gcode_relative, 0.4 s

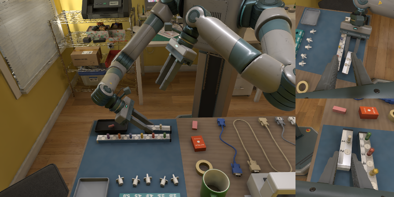R 572 23 20, -44 58 -68, 80 60 0, 29. L 535 60 249, 45 -25 -86, -49 -87 0, 32. Camera 1030 464 670, -57 -55 -61, -67 74 -4

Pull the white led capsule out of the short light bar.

T1 G91 G1 X0.6 Y-1.2 Z20.9 A0.0 B0.0 C0.0 S1.4
T2 G91 G1 X6.5 Y-3.7 Z-11.9
